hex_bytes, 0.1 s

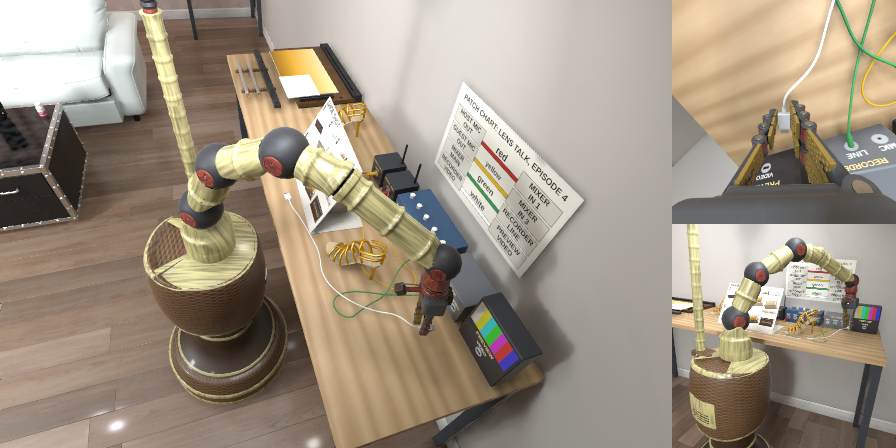R 314 926 462, 10 99 -4, 5 4 100, 20. Base. Camera 1854, 6 75 66, 100 -8 0

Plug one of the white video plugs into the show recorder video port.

7788888207E8839714FFF800800800
